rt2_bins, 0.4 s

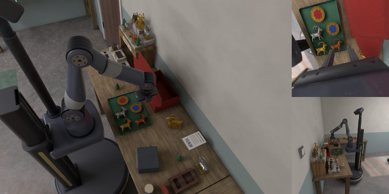R 435 -54 189, 5 18 -98, 100 1 6, 43. Base. Camera 122 -691 1147, 27 55 -79, 91 -42 2

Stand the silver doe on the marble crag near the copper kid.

0 150 45 119 106 128 129 155 128 128 128
